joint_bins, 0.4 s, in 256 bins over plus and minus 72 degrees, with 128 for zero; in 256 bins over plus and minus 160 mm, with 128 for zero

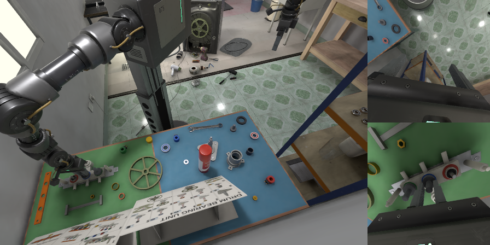R joints 5 92 -117 91 23 2 -35, -34 -679 64, 0 0 -100, -82 -57 0, 23. L joints 118 31 -121 93 -72 22 149, 563 288 384, 0 0 -100, 0 100 0, 110. Torso joints 940. Base. Camera 589 -645 852, -34 48 -81, 86 50 -6

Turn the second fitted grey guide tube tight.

124 128 131 128 129 128 58 1 128 128 128 128 128 128 128 255 128 128 128 128
